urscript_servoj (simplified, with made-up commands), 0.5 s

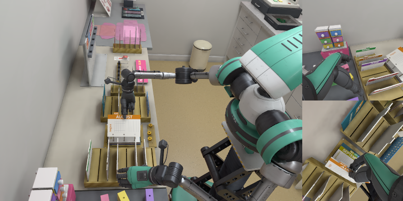R joints 53 43 -36 77 69 -99 114, 554 -256 106, 6 77 -63, -6 -63 -77, 0, tips 15 41 124, 23 55 125, 6 55 125, -10 43 56, -22 42 51. L joints 31 24 -14 107 44 -78 37, 547 114 171, 1 -56 -83, -100 0 -1, 96, tips 15 12 123, 21 -106 124, 4 -106 125, -13 -107 122, -28 -104 102. Torso joints 300. Base. Camera 640 632 1001, -18 -73 -65, -98 16 9
right: servoj([0.9259, 0.7442, -0.6281, 1.3497, 1.1991, -1.7246, 1.9822])
right: rq_move(255)
right: set_thumb([0.015, 0.041, 0.124])
right: set_index([0.023, 0.055, 0.125])
right: set_middle([0.006, 0.055, 0.125])
right: set_ring([-0.010, 0.043, 0.056])
right: set_little([-0.022, 0.042, 0.051])
left: servoj([0.5398, 0.4186, -0.2386, 1.8757, 0.7693, -1.3550, 0.6517])
left: rq_move(0)
left: set_thumb([0.015, 0.012, 0.123])
left: set_index([0.021, -0.106, 0.124])
left: set_middle([0.004, -0.106, 0.125])
left: set_ring([-0.013, -0.107, 0.122])
left: set_little([-0.028, -0.104, 0.102])
set_torso([0.300])
set_base([0.000, 0.000, 0.0000])

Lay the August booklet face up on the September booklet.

right: servoj([0.8616, 0.7440, -0.6346, 1.2898, 1.1764, -1.6388, 1.9032])
right: set_thumb([0.016, 0.058, 0.118])
right: set_index([0.021, 0.046, 0.122])
right: set_middle([0.005, 0.048, 0.121])
right: set_ring([-0.010, 0.042, 0.056])
right: set_little([-0.021, 0.041, 0.051])
left: servoj([0.5388, 0.4196, -0.2367, 1.8754, 0.7713, -1.3542, 0.6502])
set_base([0.000, 0.000, 0.0002])
